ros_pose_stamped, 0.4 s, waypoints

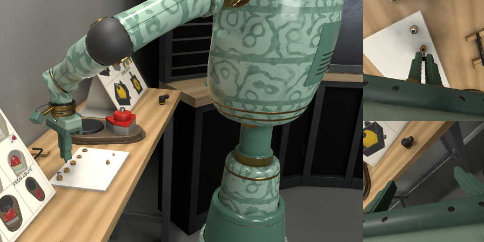R 324 -306 954, 73 29 -62, 4 -92 -39, 110. L 367 445 920, 0 0 -100, 98 -21 0, 8. Base. Camera -426 1113 1422, 50 -79 -37, -84 -55 4
right_pose: {position: {x: 0.3242, y: -0.3060, z: 0.9539}, orientation: {x: -0.897, y: 0.062, z: -0.394, w: 0.191}}
right_gripper: {position: 0.1100}
left_pose: {position: {x: 0.3667, y: 0.4447, z: 0.9203}, orientation: {x: -0.779, y: -0.627, z: -0.003, w: 0.001}}
left_gripper: {position: 0.0084}
base: {forward: 0.0000, left: 0.0000, turn_left: 0.000}

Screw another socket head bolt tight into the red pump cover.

right_pose: {position: {x: 0.3239, y: -0.3063, z: 0.9538}, orientation: {x: -0.897, y: 0.062, z: -0.394, w: 0.191}}
left_pose: {position: {x: 0.3689, y: 0.3953, z: 0.9907}, orientation: {x: -0.537, y: -0.844, z: -0.001, w: 0.000}}
left_gripper: {position: 0.0000}
